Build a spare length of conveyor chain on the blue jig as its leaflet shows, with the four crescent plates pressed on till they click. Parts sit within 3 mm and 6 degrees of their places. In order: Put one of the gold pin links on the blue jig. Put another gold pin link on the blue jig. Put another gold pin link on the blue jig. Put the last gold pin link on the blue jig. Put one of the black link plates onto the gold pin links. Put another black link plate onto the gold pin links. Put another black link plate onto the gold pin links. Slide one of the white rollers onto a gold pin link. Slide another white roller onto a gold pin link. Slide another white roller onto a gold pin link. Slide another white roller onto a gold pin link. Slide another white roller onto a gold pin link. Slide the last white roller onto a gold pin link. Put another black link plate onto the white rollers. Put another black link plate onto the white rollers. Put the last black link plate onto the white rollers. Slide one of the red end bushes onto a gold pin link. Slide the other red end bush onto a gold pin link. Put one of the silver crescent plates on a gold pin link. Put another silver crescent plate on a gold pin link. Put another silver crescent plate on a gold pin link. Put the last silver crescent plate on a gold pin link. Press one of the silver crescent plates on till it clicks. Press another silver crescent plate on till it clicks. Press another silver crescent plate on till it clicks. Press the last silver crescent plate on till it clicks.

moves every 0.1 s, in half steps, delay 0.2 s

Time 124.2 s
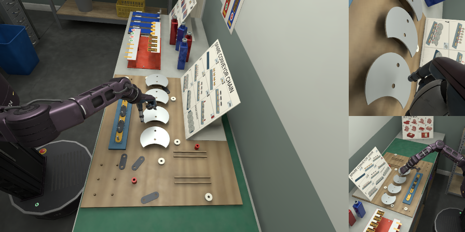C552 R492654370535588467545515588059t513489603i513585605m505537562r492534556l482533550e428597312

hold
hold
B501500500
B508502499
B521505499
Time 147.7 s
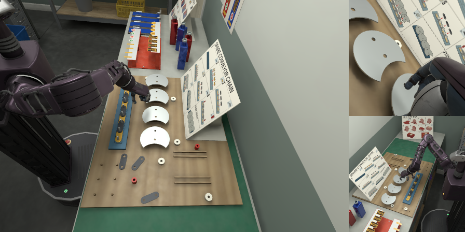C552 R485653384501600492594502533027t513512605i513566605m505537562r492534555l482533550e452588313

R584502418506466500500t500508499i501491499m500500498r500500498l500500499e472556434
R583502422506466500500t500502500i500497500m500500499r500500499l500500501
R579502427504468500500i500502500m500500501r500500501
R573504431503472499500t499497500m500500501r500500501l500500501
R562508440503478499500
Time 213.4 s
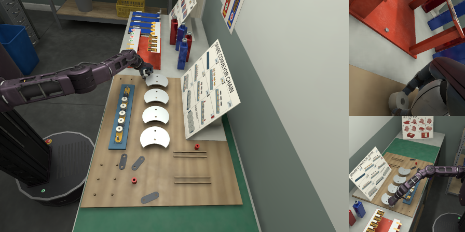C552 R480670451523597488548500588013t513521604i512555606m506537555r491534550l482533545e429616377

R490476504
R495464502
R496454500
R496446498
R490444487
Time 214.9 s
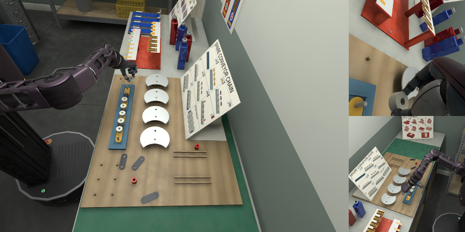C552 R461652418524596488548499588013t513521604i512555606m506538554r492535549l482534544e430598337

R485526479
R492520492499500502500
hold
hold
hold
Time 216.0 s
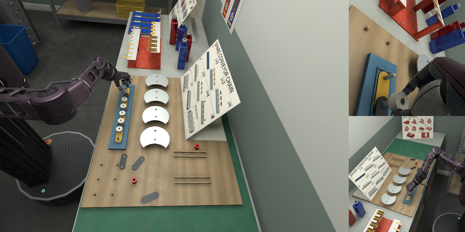C552 R458659412523597489548499588013t513521604i512555606m506538554r492535549l482534544e430601331

R497518501
R497520501
R497516501
R497512501501500498500
hold
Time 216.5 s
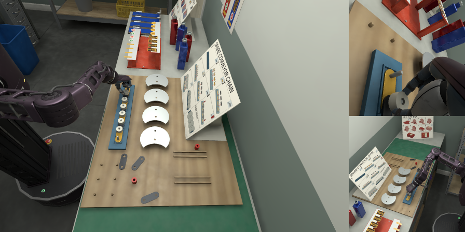C552 R458664412523597489548498588013t513521604i512555606m506538554r492535549l482534544e431604331

R499502502
R499500502
hold
Rt500506499i501493498r500501499
Rt500502500i500498500r500501500
Rt500499500i500501500r500499500
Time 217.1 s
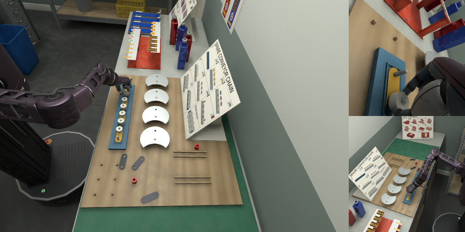C552 R458665413524597490548498588013t513521604i512555606m506538554r492535549l482534544e431605331

Rt500497500i500503500r500499500
Rt500495500i500505500
Rt500493499i500509499m500500503r500500502l500499503
Rt500497500i500507500m500499506r500498503
Ri500503500m500499506r500500505
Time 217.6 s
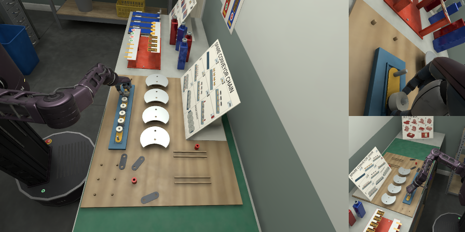C552 R458665412524597490548498588021t512516605i512561606m506538554r492534549l482534544e431605331

R497498501m499500505r500500504
R497492501m499500503l500500501
R497482501r500500502l500500501
R497470501m500500501l500500501
R497462501r500500501l500500501e493470497
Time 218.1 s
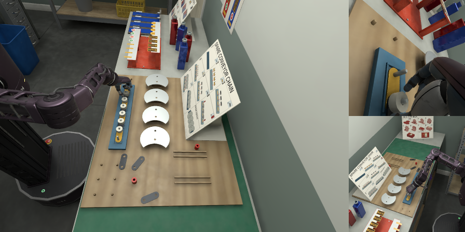C552 R458663413524596490548497588023t512514605i512564606m505537562r492534554l482533547e431604331

R499460502r500500501l500500501e493470501
R497466501l500500501
R497478501l501500502
hold
hold
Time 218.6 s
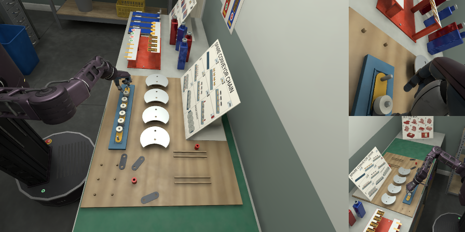C552 R458655412524597490547497588023t512515605i512564606m505537562r492534556l482533549e429599331

hold
Ri500501500
Rt500494501i500507501
Rt500485501i500516500
Rt500479499i500521498
Rt501481498i501518497
hold
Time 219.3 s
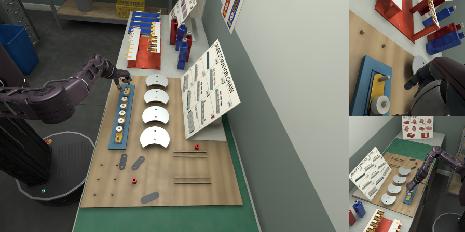C552 R458655412524596490548498588038t512505606i512575607m505537562r492534556l482533550e429599331

hold
Ri500501500
Rt500499500
R500498496500504500500t500507501i499492500
R507496479502512501500t500510498i500488497
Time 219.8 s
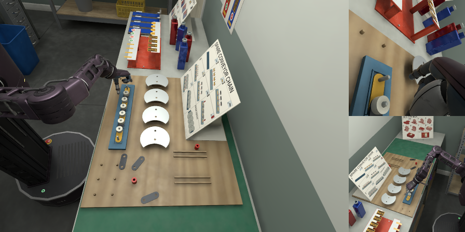C552 R458655412524597490548498588061t513490603i513589604m505537562r492534556l482533550e429599331

R512496462504520500500t500513494i500488493
R519494445504528500500i500488487
R523494436504534500500i500489490
R525492430506538500500i501490494
R523492429506538500500t498495490i500497498e481500453
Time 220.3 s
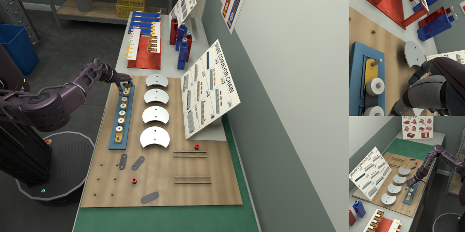C552 R462654401522597488564495577031t514509605i513569593m505537562r492534556l482533550e427600323

R523494429506538500500t499500488i501496500
R522496431504540500500t500509491
R522498433504540500500t500509495i500499500
R524498432506538500500t499501500i500497499r500500499l500500499
R524500432506538500500t500499500i500499500r500501500l500499500
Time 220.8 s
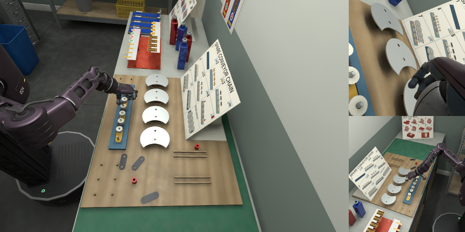C552 R468653383517598488586491550025t513512592i514563592m505537562r492534556l482533550e422602312

R524502434504538500500t500500499i500499500r500501500
R524500434505538498500t500505497i500497499m500500499r500500499l500500499e483504473
R524500434507538499500t500503498i500501500m500500501r500499500l500501500e483504473
R522500433506538500500i500499500m500500501e484506476
R522500433506538500500t501501500i500502501m500500501r500500501l500500501e485506479
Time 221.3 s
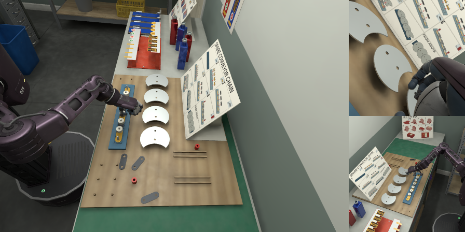C552 R475653363513599489598489514021t513515590i514561591m505537562r492534555l482533549e418604304

R524502432504540500500e488508482
R524502434504538500500e488496486
R524502434506538500500t500501500e489494489
R521500435507538499500e489496489
R522502433506540500500
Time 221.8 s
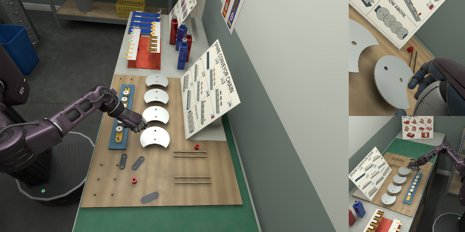C552 R481654345508599491597490479021t514516590i514562592m505537563r492534556l482533550e415604299

R522502433504538500500
R524504434504538500500
R523502436504538500500e498496499
R524502434507538499500e499490502
R523500436507538499500
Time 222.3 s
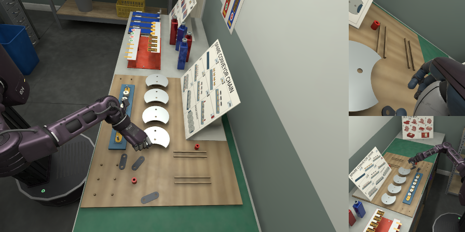C552 R487655328506600495584492446020t514517590i514562592m505537563r492534556l482533550e413605298

R522502433506538500500
R522504433504538500500
R522504433504536500500
R522506438504532500500
R522508438504528500500
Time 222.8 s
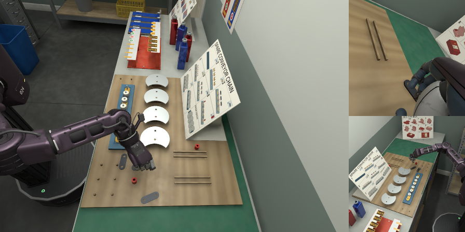C552 R493656310504600499561497421020t514517590i514562592m505537563r492534556l482533550e415606299

R520510437503526499500
R520510437503524499500e515506517
R519510445503520499500
R515508454503516499500
R510506467501512498500
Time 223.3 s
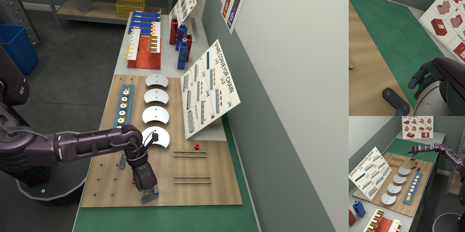C552 R498659295504600502545500410020t514517590i514562592m505537563r492534556l482533550e418608303

hold
R499498497
hold
hold
R499508502
R501518503
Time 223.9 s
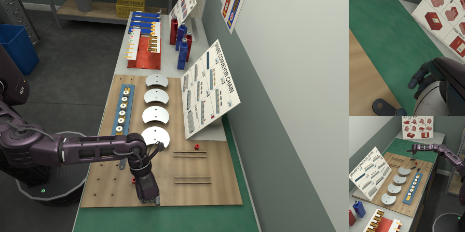C552 R500660291505600502540500408020t514517590i514562592m505537563r492534556l482533550e420609305

R503528503
R501532503
R499536502
R497534501
R497530501
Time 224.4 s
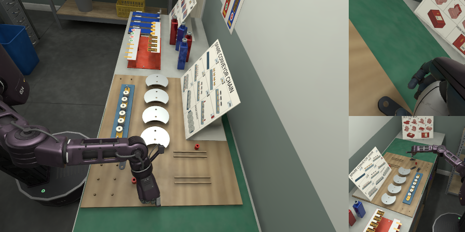C552 R501668291505600502540500408020t514517590i514562592m505537563r492534556l482533550e421613306

R497526501
R497520501
R497514501
hold
hold
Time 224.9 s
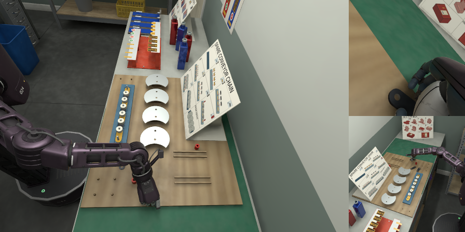C552 R501674291505600502540500408020t514517590i514562592m505537563r492534556l482533550e422616307

R497498501
hold
Rt500505500i500495500
hold
Ri500495500
Ri501495500
Ri501495500
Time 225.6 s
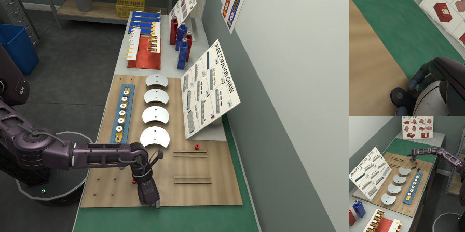C552 R501675291505600502540500408014t514521590i514558592m505537563r492534556l482533550e422616307

Rt501502500i501495500
Rt501503500i500497500
Rt500501500i500498499r500500499
Rt500504498i500495497m500500498r500500498l500500498
Rt500506497i501493496m500500497r500500497l501500498
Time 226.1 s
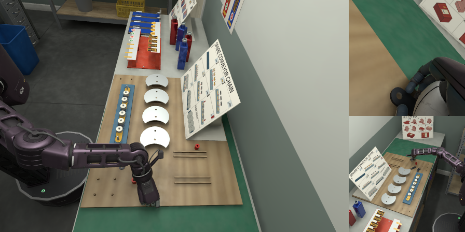C552 R500675291505600502540500408011t514522591i515554592m505537562r492534555l482533549e422616307

hold
Rm500500497r500500498l501500498
Rm500500497r500500498
Rr500500498l500500498
Rm500500497r500500498l500500498
hold
R499494502m500500498r500500498l500500498
R499488502m500500498r500500498
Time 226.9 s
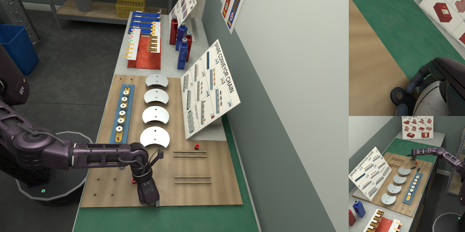C552 R500675291505600502540500408011t514522591i515554592m505537556r492533551l482533546e422616307

R499478502
R497470501
R497462501m500501498r500501499l500501499
R497460503e502478501
R498458504
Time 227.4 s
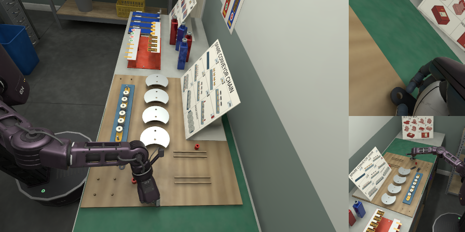C552 R501669291505600502540500408011t514522591i515554592m505537554r492534549l482533544e421614306

R497460503
R496462505499498502500r499501499l500501499
R493464512499496502500
R486470527500492500500
R481478540500486500500
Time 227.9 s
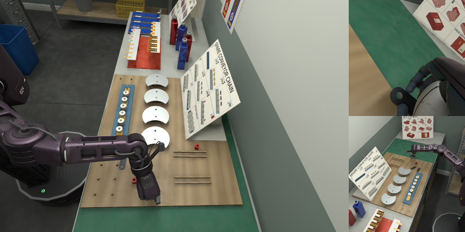C552 R500659293504600502542500409011t514522591i515554592m505538552r491535547l482535543e420609306

R476482553500482500500
R473486560500480500500
R469488563500478500500
R471490564502476501500e485488485
R471492564502476501500
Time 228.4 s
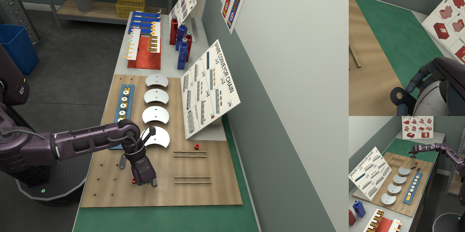C552 R494655307504600502557499418011t514522591i515554592m505538552r491535547l482535543e415606300

R471494564502476501500
R471496564500476500500
R471496564500476500500
R471496564502476501500
R471498564502476501500e497486501
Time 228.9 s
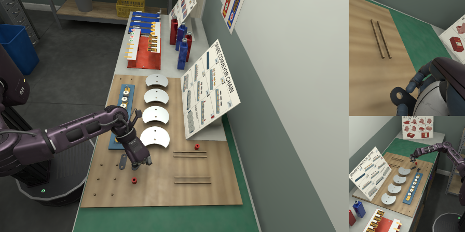C552 R487654324504600503573499432011t514522591i515554592m505538552r491535547l482535543e413604297

R471498564500476500500e500478506
R471498564500476500500e501482507
R471498564499476502500
R471498564501476503500
R470500566502476501500
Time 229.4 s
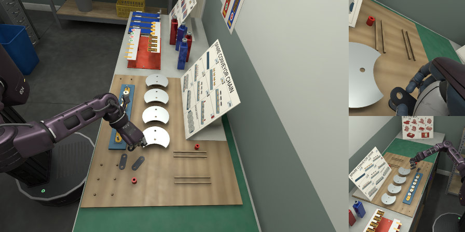C552 R480654340503600504586500449011t514522591i515554592m505538552r491535547l482535543e413601299

R470500566500476500500
R471500564500476500500
R473500564500474500500e510490517
R473500564502474501500e511490520
R471498564502476501500e511490520
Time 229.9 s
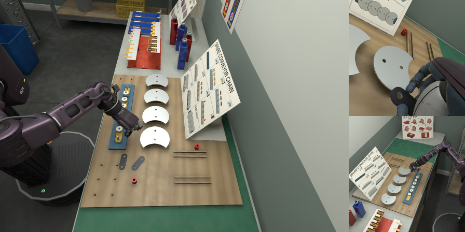C552 R473654355502600504595500467011t514522591i515554592m505538552r491535547l482535543e416599302

R471500564500476500500e513494521
R470500566500476500500e515494526
R471502564500476500500e514492528
R472504562500478500500e514492528
R472508562500482500500e517496531
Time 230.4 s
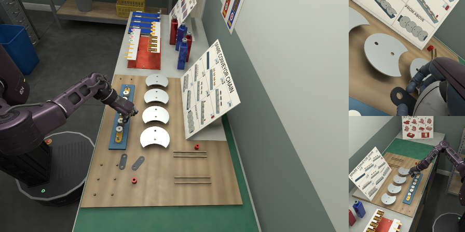C552 R466655371501600505599500489011t514522591i515554592m505538552r491535547l482535543e419597309

R471512564502484501500e519496538
R474514556502486501500
R479518545500490500500
R485520531500494500500
R490518518500496500500t499506496r500501500
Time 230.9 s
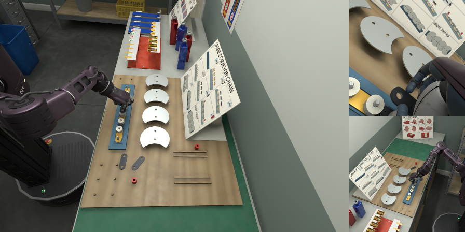C552 R460659387500600505600500503011t514522591i515554592m505538552r491535547l482535543e424596318

R495512507
hold
hold
hold
R497500501499500497500
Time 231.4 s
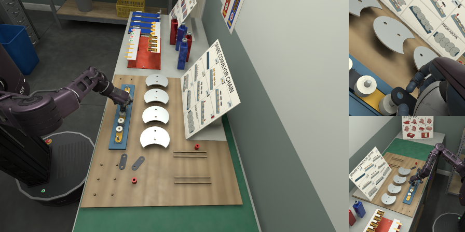C552 R459661388499600505600500504011t513523590i514555592m505538552r491536547l482535543e425598320

R496504500
R495508502497500497500
R496510500495500496500
R496512500497500497500
R497512501
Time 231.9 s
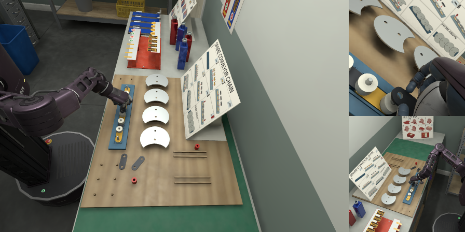C552 R459663388502600503600498504011t513523590i514555592m505538552r491536547l482535543e426598321

R497510501
R497506501
R497504501
hold
hold
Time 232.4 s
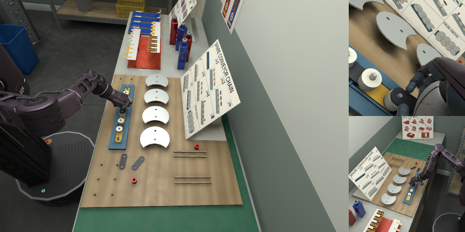C552 R458665388503600503600497504011t513523590i514555592m505538552r491536547l482535543e426600321

hold
Rt500504498i501494498
Rt500501499i500498499
Rt500499500i500501500
Rt500496500i500503500
Rt499494501i499506500
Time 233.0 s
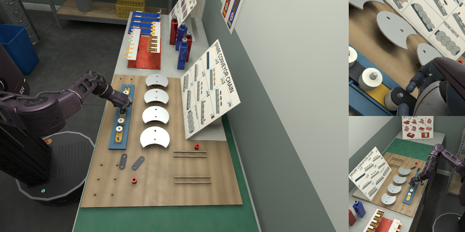C552 R459665388502600503600497504011t514523590i514555592m505538552r491536547l482535543e426600321

Rt500495500i499507499m500499504r500500501l500499503
Rt500497500m500498506r500498505
Rm500499506r500499504l501498505
R499498502m500500505l500500503
R499492502m500500504r500499503l500500503
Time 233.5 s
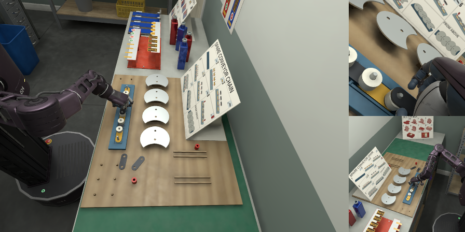C552 R459665388502600503600497504020t513517590i514563591m505536558r492534551l482534546e426600321

R499484502i500499500m500500503l500500501
R498472499m500500502r500499503l500500501
R500462494499502497500l500500501e490476493
R506456481500506500500
R513456464500512500500r500500501e479470474
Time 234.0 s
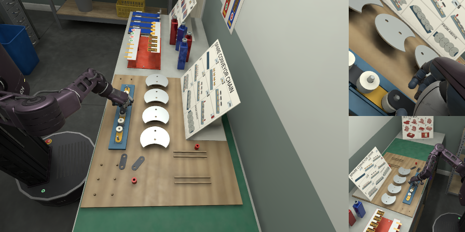C552 R459661388503600503600497504020t513517590i514562591m505536562r492533554l482534548e425597320

R524466443500518500500l501500501e472472462
R530478428500522500500l501499501e473488456
R528494434502520501500e478506458
R520506448500514500500e485512468
R510508472500508500500
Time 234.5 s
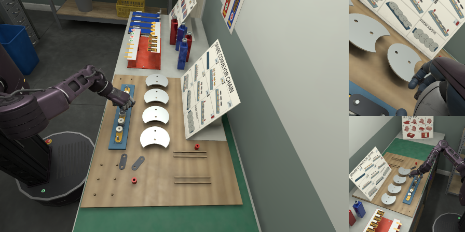C552 R464653374503600503599497490020t513517590i514562591m505536562r492533555l482533550e419593311

hold
R499498502
hold
hold
hold
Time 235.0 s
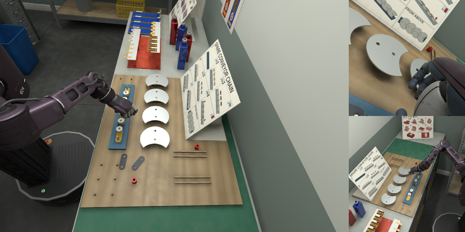C552 R466654369503600504599498485020t513517590i514562591m505536562r492533555l482533550e418594309

R499500502
Re502498501
hold
R497500501e504490502
Re506488502
R497500501e506484502
Re507484503
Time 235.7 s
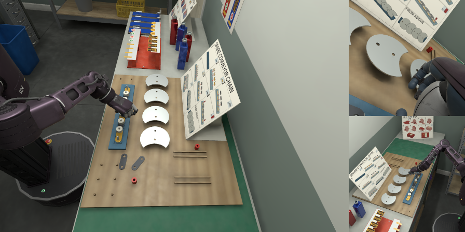C552 R467654369503600504599498485020t513517590i514562591m505536562r492533555l482533550e419592309

Re507482503
Re509480504
Re508480506
Re508480506
Re508482506
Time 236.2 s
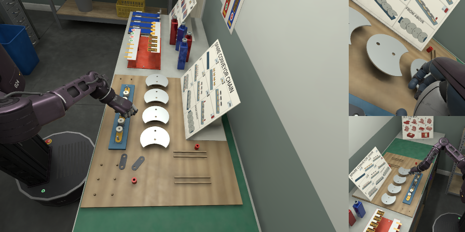C552 R467654369503600504599498485020t513517590i514562591m505536562r492533555l482533550e421587310

Re508480506
Re508482506
Re508482506
Re508480506
Re510480508
